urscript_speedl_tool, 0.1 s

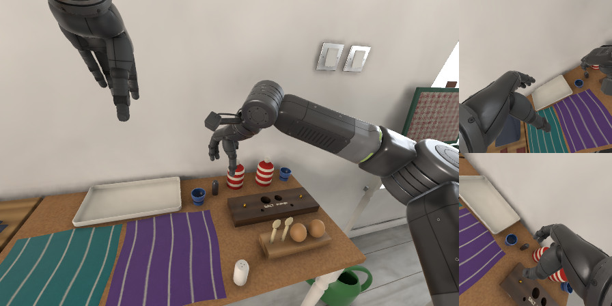R 1 290 430, 0 100 0, -55 0 83, 75, tips 15 2 124, 24 91 126, 6 92 125, -10 40 67, -21 39 59. L -166 94 310, 0 100 0, 32 0 -95, 96, tips 15 12 123, 21 -106 124, 4 -106 125, -13 -107 122, -28 -104 102. Base. Head -19 19. Camera 478, 3 51 86, 100 -7 0

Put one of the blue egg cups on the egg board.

speedl(in_tool([0.057, 0.071, 0.085, 0.00, 0.00, 0.00]), a=5) # right
rq_move(72) # right
set_thumb([0.001, 0.039, 0.002]) # right
set_index([0.000, 0.000, 0.000]) # right
set_middle([0.000, -0.023, 0.000]) # right
set_ring([0.000, 0.000, 0.000]) # right
set_little([0.000, 0.000, 0.000]) # right
speedl(in_tool([0.000, 0.000, 0.000, 0.00, 0.00, 0.00]), a=5) # left
rq_move(0) # left
set_thumb([0.000, 0.000, 0.000]) # left
set_index([0.000, 0.000, 0.000]) # left
set_middle([0.000, 0.000, 0.000]) # left
set_ring([0.000, 0.000, 0.000]) # left
set_little([0.000, 0.000, 0.000]) # left
set_base([0.000, 0.000, 0.00])
set_head([0.00, 0.00])
